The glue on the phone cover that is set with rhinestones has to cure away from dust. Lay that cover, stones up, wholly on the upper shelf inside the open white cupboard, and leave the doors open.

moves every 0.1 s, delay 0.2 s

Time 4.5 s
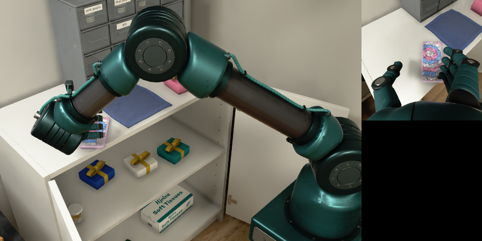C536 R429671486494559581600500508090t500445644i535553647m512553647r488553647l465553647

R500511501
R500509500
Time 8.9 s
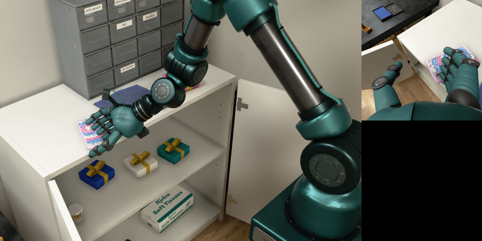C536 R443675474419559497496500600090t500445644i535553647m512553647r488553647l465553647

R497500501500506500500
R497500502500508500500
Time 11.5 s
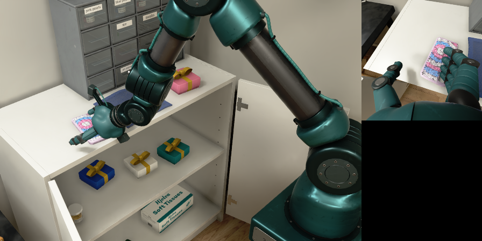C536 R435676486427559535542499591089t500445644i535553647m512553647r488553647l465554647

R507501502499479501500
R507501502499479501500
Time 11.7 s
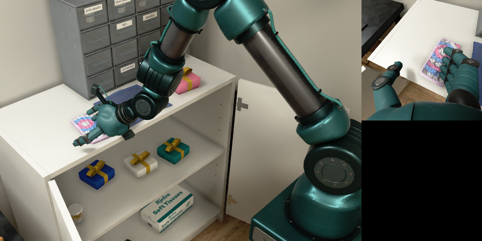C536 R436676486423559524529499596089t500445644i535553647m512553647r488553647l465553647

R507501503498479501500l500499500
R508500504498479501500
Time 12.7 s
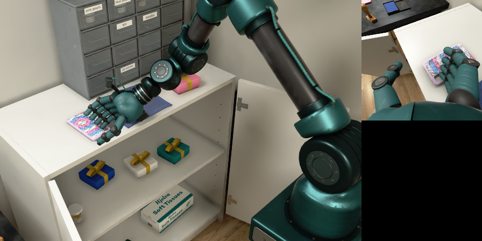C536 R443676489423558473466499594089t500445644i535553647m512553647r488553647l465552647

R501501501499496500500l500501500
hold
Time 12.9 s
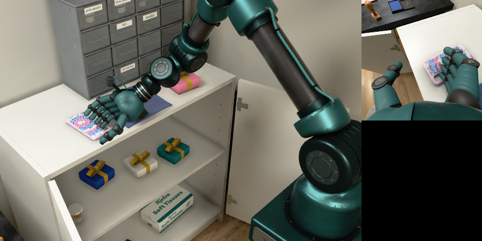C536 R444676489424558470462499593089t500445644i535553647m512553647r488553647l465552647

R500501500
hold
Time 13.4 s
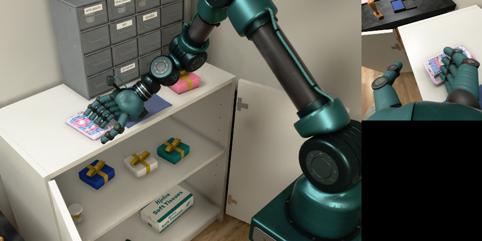C536 R444676489425558468461500592090t500445644i535553647m512553647r488553647l465553646

R499498495500511500500
R498498496500514500500
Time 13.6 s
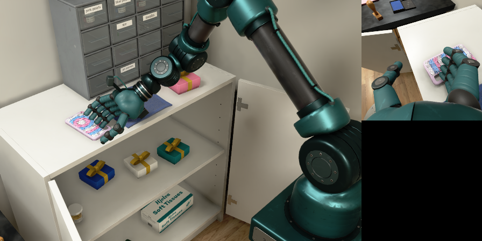C536 R444676489423558472465500594090t500445644i535553647m512553647r488553647l465554646

R495498497500517500500
R492500498500519500500
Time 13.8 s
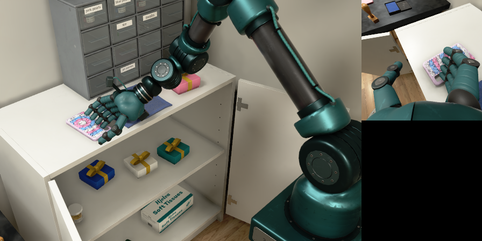C536 R443675488421558479474500597090t500445644i535553647m512553647r488553647l465553646

R491500500500519500500
R491500500500520500500
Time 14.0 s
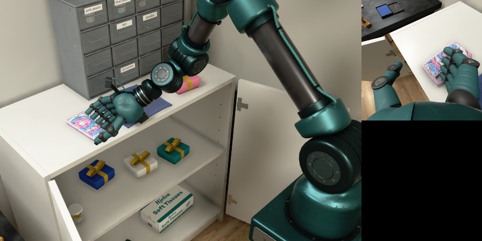C536 R442675488419558487484500599090t500445644i535553647m512553647r488553647l465553647

R491500501500520499500
R490500501500520499500
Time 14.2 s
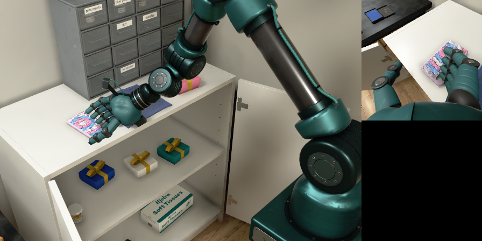C536 R440675488418558497497500600090t500445644i535553647m512553647r488553647l465553647

R491500502500520500500
R491500503501520500500
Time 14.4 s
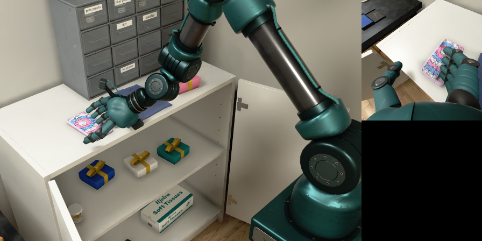C536 R438675489419558511515501599090t500445644i535553647m512553647r488553647l465553647

R491500503501521500500
R492500504501521499500
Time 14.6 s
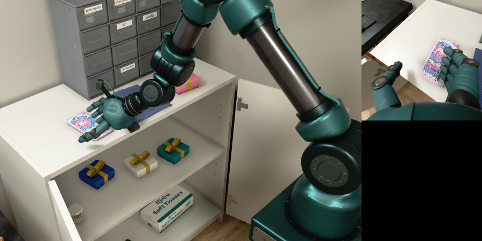C536 R436676490422558522528501596090t500445644i535553647m512553647r488553647l465553647

R492500504500520499500
R493499505500518500500
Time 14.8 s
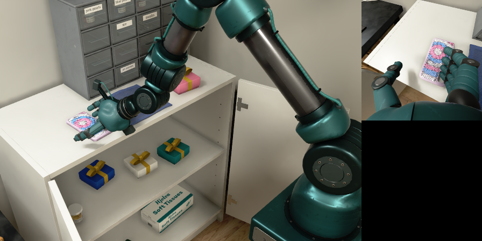C536 R435676491426558533541500591090t500445644i535553647m512553647r488553647l465553647

R494500505500516500500
R496500504501514499500
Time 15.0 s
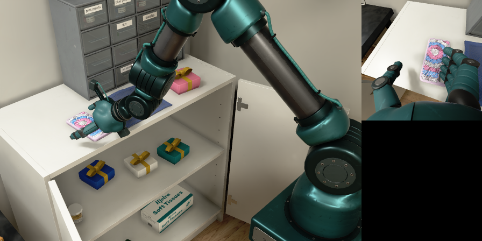C536 R433675492430558542552501585090t500445644i535553647m512553647r488553647l465553647

R497502504501510499500
R498503502501507500500
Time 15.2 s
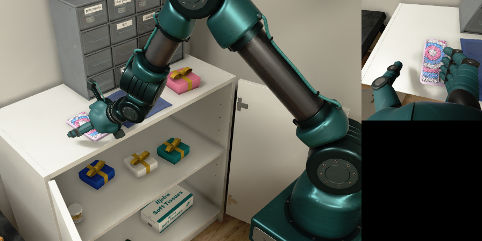C536 R433675493434558547559501581090t500445644i535553647m512553647r488553647l465553647

R500503500500501500500
R501502497500496500500
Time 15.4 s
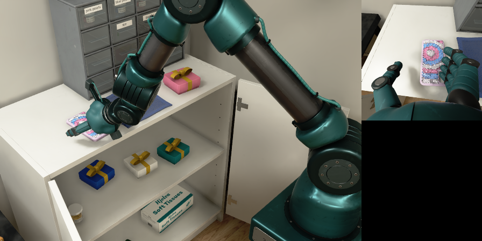C536 R432676493437558552564500577090t500445644i535553647m512553647r488553647l465553647

R503501496500491500500
R505501494500488500500
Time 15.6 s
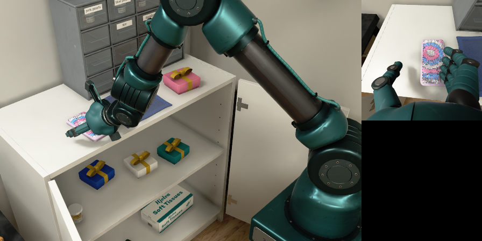C536 R432676493437558552563500577090t500445644i535553647m512553647r488553647l465553647

R507501493500485500500l500499500
R508501493500482500500
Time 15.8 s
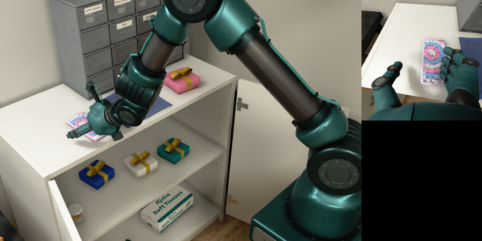C536 R433676492433558546556500583090t500445644i535553647m512553647r488553647l465554646

R509500493499480500500
R510500494499480500500
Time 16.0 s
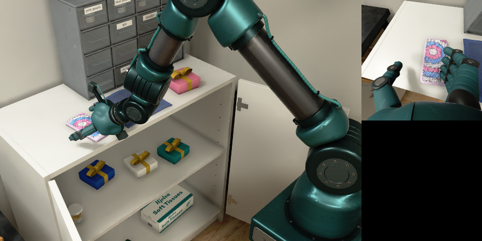C536 R434676490428558538546499589090t500445644i535553647m512553647r488553647l465554646

R510500494499480501500l500498500
R510500495499479501500
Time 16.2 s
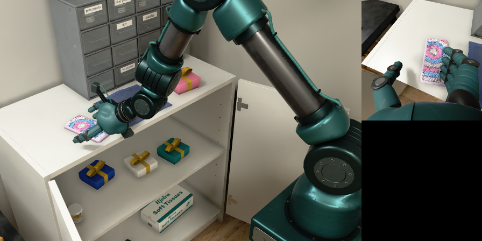C536 R436676488424558528533499594090t500445644i535553647m512553647r488553647l465554646

R510500495499478501500
R511500496499478500500
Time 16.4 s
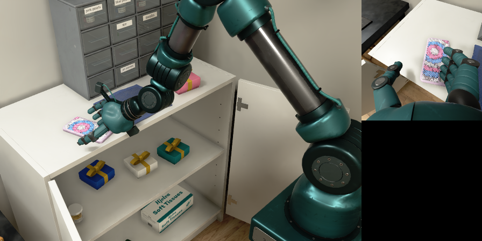C536 R438676487420558517520499598090t500445644i535553647m512553647r488553647l465553646

R511500496499479500500l500499501
R510500497499480501500
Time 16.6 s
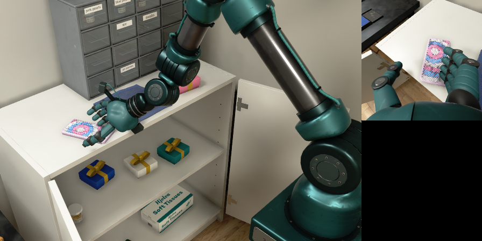C536 R440676486419558505505499600090t500445644i535553647m512553647r488553647l465553646

R509500498499482501500
R508500499499485501500
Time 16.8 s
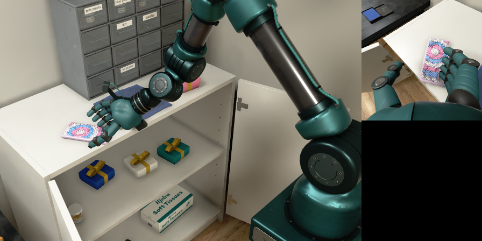C536 R442676485419558496495499600090t500445644i535553647m512553647r488553647l465553647

R507501498499489500500
R506501498499493500500
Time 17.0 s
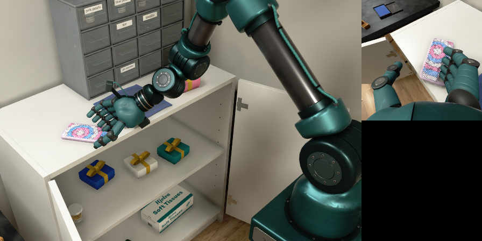C536 R444676484420558485481499598090t500445644i535553647m512553647r488553647l465553647

R503501498499496500500
R501501499499498500500
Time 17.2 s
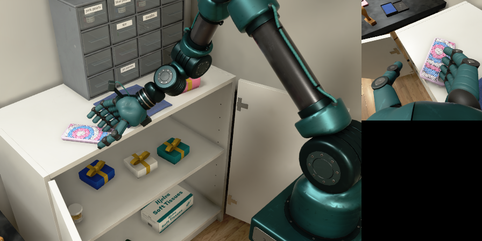C536 R445676484421558480475499597090t500445644i535553647m512553647r488553647l465553647

Rl500498499
R500501500
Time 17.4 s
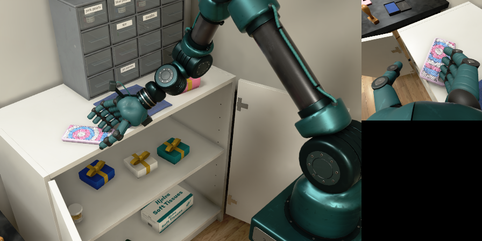C536 R446676484421557479474500596090t500445644i535553647m512553647r488553647l465553647

hold
hold
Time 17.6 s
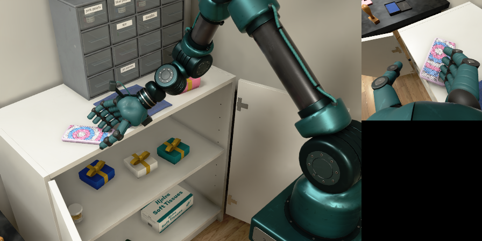C536 R446676484421557479474500596090t500445644i535553647m512553647r488553647l465553646

R503501499500497500500
R505501498500495500500
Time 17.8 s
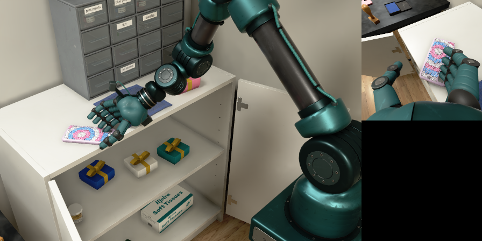C536 R446676484421557478474500596090t500445644i535553647m512553647r488553647l465552646

R508501497500492500500
R510501495499490500500l500499501
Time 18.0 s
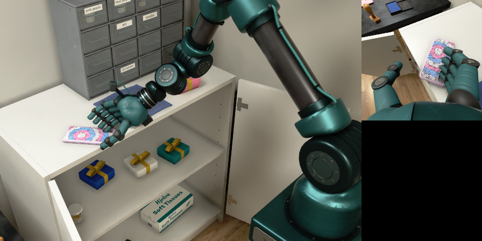C536 R447676483422557476470499595090t500445644i535553647m512553647r488553647l465553646

R512500495499487500500
R513500495499486499500l500499501
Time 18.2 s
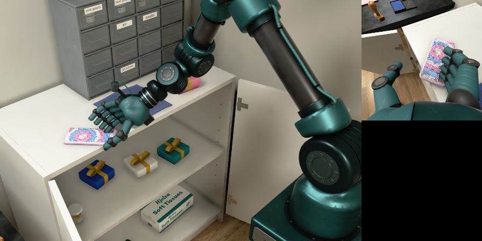C536 R449676482423557471464499593090t500445644i535553647m512553647r488553647l465553646

R513501495499486499500
R512501496499488500500
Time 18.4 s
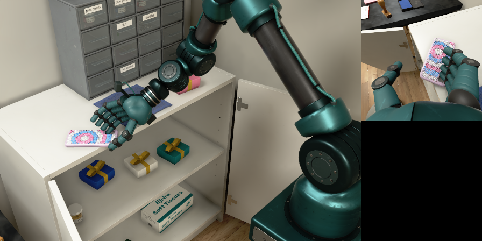C536 R451676481427558464455500589090t500445644i535553647m512553647r488553647l465554647

R509501497500491500500
R506500497499493500500
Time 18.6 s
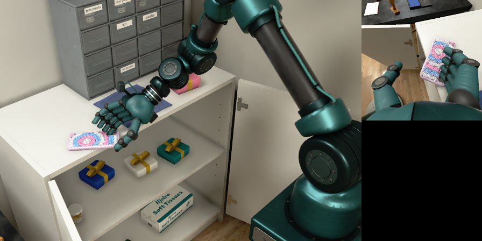C536 R454676480430558457447500585090t500445644i535553647m512553647r488553647l465554647

R503495498l500498500
R501490500500499500500t500502500i500498500m500498500r500498500l500500499
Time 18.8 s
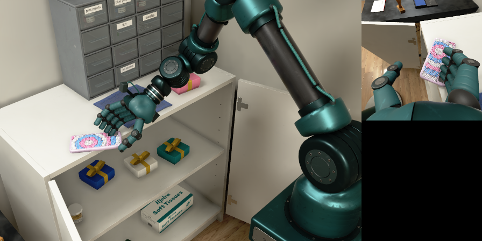C536 R455676479433558454443499582090t500445644i535553647m512553647r488553647l465553647

R496487500502501501500t500501500i500499500m500499500r500499500l500501500
R492489501503503501500t500508500i500497500m500497500r500497500l500499500
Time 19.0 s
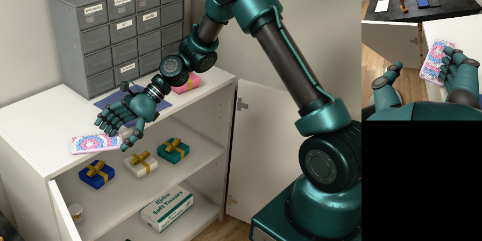C536 R456674479433558453442500582089t500445644i535553647m512553647r488553647l465552647

R487496503505506502500t500501500i500499500m500499500r500499500l500498500
R483502504507508503500l500499500
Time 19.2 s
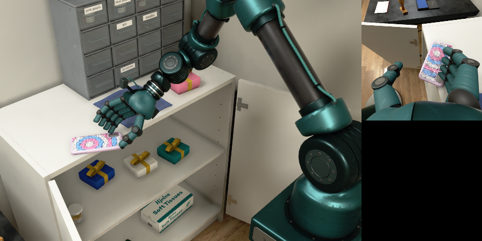C536 R454672479432558455444497583087t500446644i535552647m512552647r488552647l465553647

R479506504509510504500t500508500i500496500m500496500r500496500l500496500
R477507505510512504500t500499500i500498500m500498500r500498500l500498500
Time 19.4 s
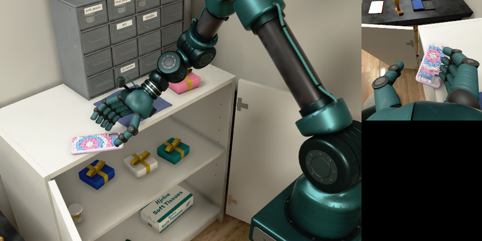C536 R452672480430558460447494585084t500448644i535551646m512551646r488551647l465552647

R477507505510511504500t500502500
R480505505509510504500t500508500i500496500m500496500r500496500l500496500
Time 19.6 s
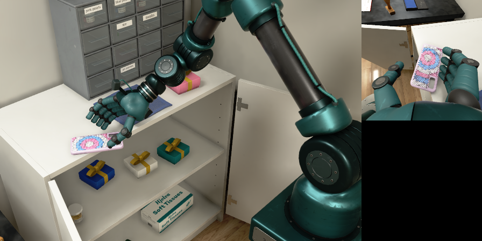C536 R447673481425559469453487588082t500450644i535550646m512550646r488550646l465551647

R485504504508508503500t500499500i500500501m500500501r500500501l500499500
R489503502506506502500i500501500m500501500r500501500
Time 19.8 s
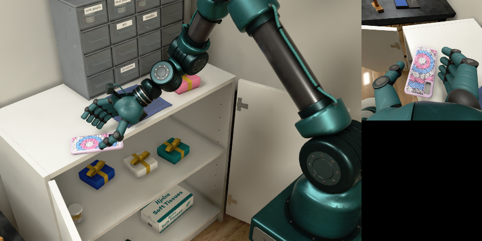C536 R442675483421558480462479590080t500450644i535549646m512549646r488549646l465550647

R493502501i500502500m500502500r500502500
R496502501501502501500
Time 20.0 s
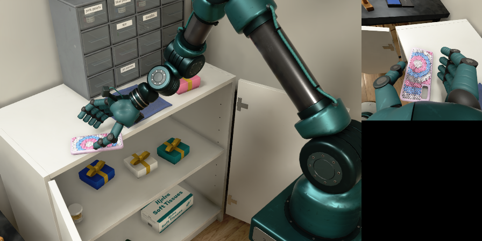C536 R440675483420558486466475590077t500452644i535548647m512548647r488548647l465548647

hold
hold
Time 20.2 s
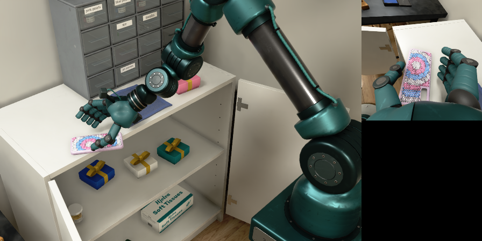C536 R438676484419557488468473591081t500450644i535549647m512549647r488549647l465549647

hold
R501503498501497500500t500502500i500497500m500497500r500497500l500498500
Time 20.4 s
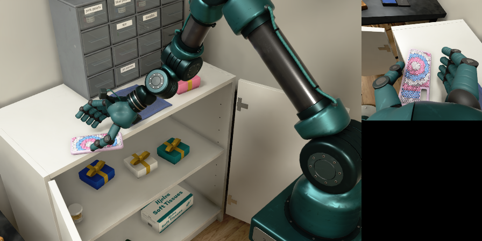C536 R438676484419557489468473591082t500449644i535549647m512549647r488549647l465549647

R502506496502495500500t500504500i500499500m500499500r500499500
R502508497502495500500t500502500i500499500m500499500r500499500
R501508498502497500500t500504500i500497500m500497500r500497500l500496500
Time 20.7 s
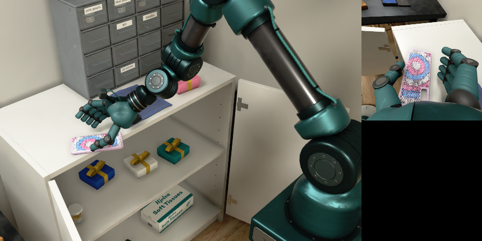C536 R439677483419557487466472590080t500450644i535548647m512548647r488548647l465548647

R500507500i500495500m500495500r500495500l500495500
R500506500502499501500l500495500
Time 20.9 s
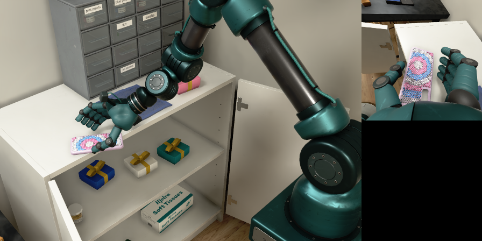C536 R439678483419557486464471588078t500451644i535548647m512548647r488548647l465547647

R500505500t500503500i500495500m500495500r500495500l500496500
R501504499501499500500i500495500m500495500r500495500l500496500
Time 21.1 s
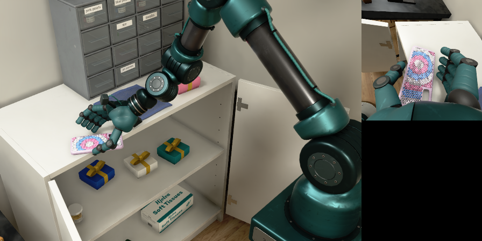C536 R439679483419557485463470588074t500453644i535545647m512545647r488545647l465544647

R500502500501499500500i500495500m500495500r500495500l500496500
R500501500t500504500i500496500m500496500r500496500l500496500
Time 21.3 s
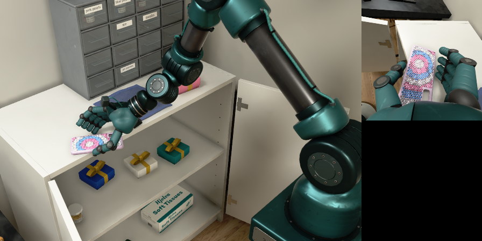C536 R439681482419557486462469587071t500454644i535543647m512543647r488543647l465542647

Rt500505500
hold
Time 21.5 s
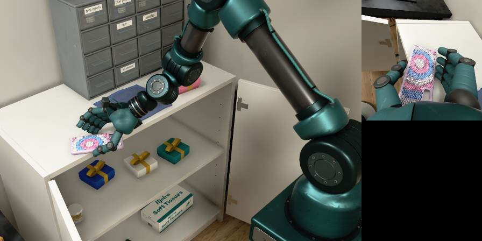C536 R439681483419557486462468586067t500454644i535540647m512540647r488540647l465541646

Rt500503500i500499500m500499500r500499500l500498500
R500500500t500506500i500497500m500497500r500497500l500496500
R500499500t500510499i500496500m500496500r500496500l500494500
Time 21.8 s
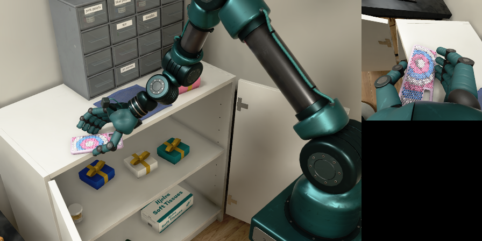C536 R439681482419557486462467586063t500457644i535538647m512538647r488538647l465541647

hold
R500497500500500500500t500510499i500495500m500495500r500495500l500491500
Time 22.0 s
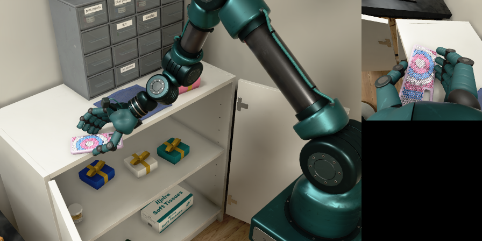C536 R439681482419557486462468586060t500459644i535537647m512537647r488537647l465542647

R500495500t500506499l500492499
R500493500t500503500i500498500m500498500r500498500
